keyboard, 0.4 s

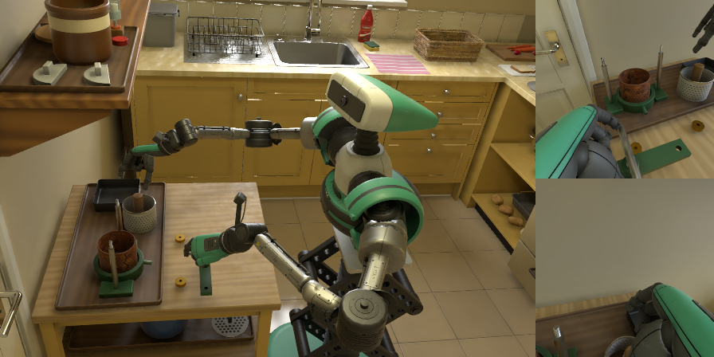R -339 871 1252, -31 88 -35, -86 -11 50, 55, tips 15 -1 125, 15 94 126, 6 44 72, -10 41 62, -22 40 56. L -99 927 1006, -7 86 50, 99 0 14, 59, tips 15 5 125, 15 -94 126, 7 -45 63, -10 -43 56, -22 -42 51. Base. Camera 1078, 4 56 83, 100 -8 0

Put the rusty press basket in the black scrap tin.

R> a1 r21 s54 i10 q12 z17 thumb 0 -5 -2 index 0 7 -3 ring 0 0 3 little 1 0 2 L> x15
